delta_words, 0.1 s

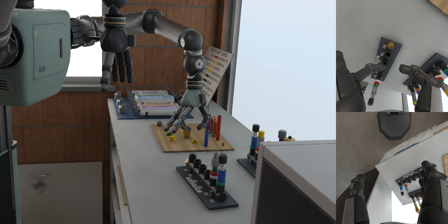R -140 212 1058, 0 100 0, 20 0 98, 126, tips 0 -75 145, 23 74 147, 0 74 147, -23 74 147. L 110 425 1304, 4 99 -15, 83 5 55, 29, tips 0 24 129, 23 -103 129, 0 -23 131, -23 -102 129. Base. Camera 573, 1 27 96, 100 -4 0

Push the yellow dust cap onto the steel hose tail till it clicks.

R right 0 tipaway 0 L left 12 down 12 away 50 ccw 5 close 1t500499500i500500500m500500499r500500500 B500500500
